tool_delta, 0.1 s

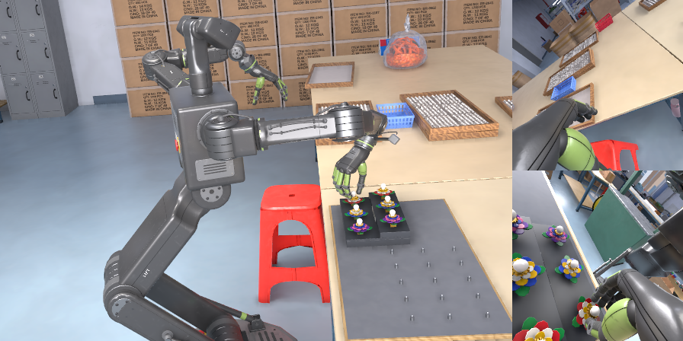R 231 742 1717, -1 100 1, -83 0 -55, 25, tips 15 27 124, 21 67 125, 4 66 125, -12 67 122, -27 69 109. L 1 561 2231, 0 100 0, -98 0 -21, 96, tips 15 12 123, 21 -106 124, 4 -106 125, -13 -107 122, -28 -104 102. Base. Camera 815, -3 35 94, 100 9 0

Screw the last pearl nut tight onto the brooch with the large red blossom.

R500500500500502444501t500500500i500500500m500500500r500500500l500500500 L500500500 B500500500
